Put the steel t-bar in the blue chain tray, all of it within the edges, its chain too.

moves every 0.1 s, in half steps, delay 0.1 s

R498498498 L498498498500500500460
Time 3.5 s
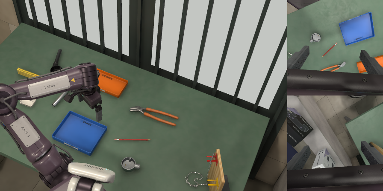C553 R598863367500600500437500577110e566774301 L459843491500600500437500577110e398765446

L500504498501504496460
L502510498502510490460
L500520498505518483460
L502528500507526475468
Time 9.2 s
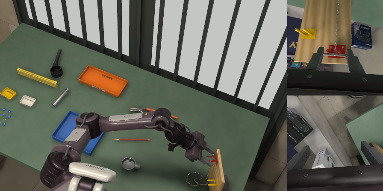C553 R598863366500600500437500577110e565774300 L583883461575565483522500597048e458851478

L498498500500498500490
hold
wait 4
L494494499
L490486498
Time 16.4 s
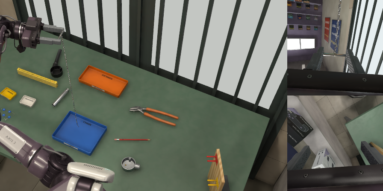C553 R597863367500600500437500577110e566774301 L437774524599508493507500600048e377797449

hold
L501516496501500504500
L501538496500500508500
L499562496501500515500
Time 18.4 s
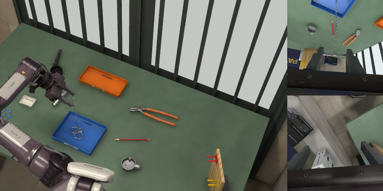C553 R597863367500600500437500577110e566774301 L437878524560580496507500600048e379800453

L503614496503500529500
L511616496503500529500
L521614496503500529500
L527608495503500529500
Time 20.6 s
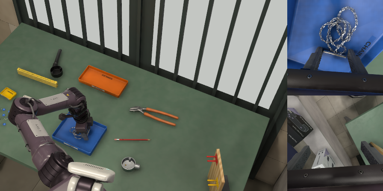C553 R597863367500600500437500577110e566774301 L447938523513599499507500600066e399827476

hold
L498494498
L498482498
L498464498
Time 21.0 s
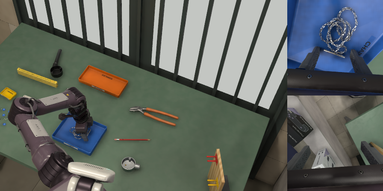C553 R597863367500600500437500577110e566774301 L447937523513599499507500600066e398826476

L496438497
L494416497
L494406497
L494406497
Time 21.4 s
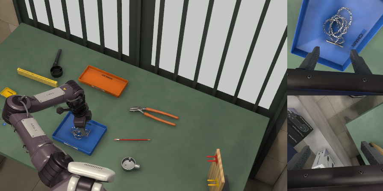C553 R597863367500600500437500577110e566774301 L446920523513599500507500600066e393819472

L494424497
L496448499
L498474498
L500490498
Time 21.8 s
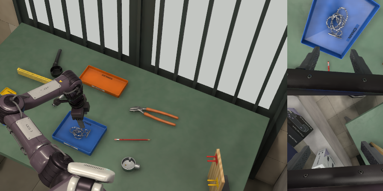C553 R597863367500600500437500577110e566774301 L445908523513599499507500600066e391815470

hold
hold
hold
hold
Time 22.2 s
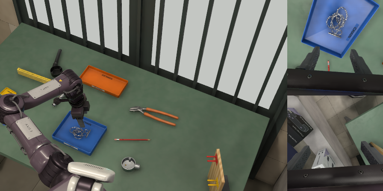C553 R597863367500600500437500577110e566774301 L445908523513599499507500600066e391815470

hold
hold
hold
hold
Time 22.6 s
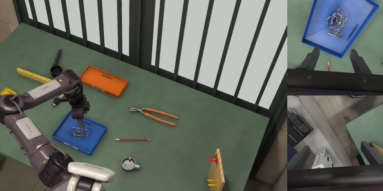C553 R597863367500600500437500577110e566774301 L445908523513599499507500600066e391815470

hold
hold
hold
hold
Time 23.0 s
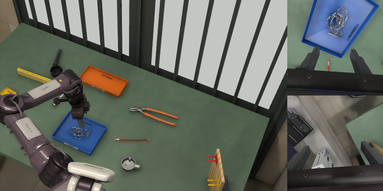C553 R597863367500600500437500577110e566774301 L445908523513599499507500600066e391815470

done
